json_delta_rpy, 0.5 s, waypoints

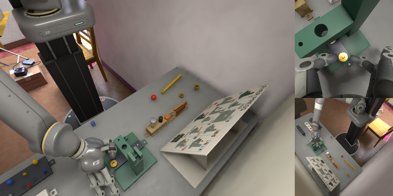R 627 -68 33, 24 36 -90, 83 -56 0, 33, tips 0 -29 158, 30 118 163, 0 27 160, -30 117 164. Camera 860 -82 667, -51 39 -76, 61 79 0

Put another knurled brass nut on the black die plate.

{"arm": {"position": {"x": -9.5, "y": -7.6, "z": 19.7}, "rotation": {"roll": 0.0, "pitch": 0.0, "yaw": -0.3}, "grip": 0.24, "thumb": {"thumb_x": 0.0, "thumb_y": -2.0, "thumb_z": 1.0}, "index": {"index_x": 0.0, "index_y": 6.4, "index_z": -5.6}, "middle": {"middle_x": 0.0, "middle_y": 2.0, "middle_z": 0.0}, "ring": {"ring_x": 0.0, "ring_y": 8.0, "ring_z": -6.4}}}
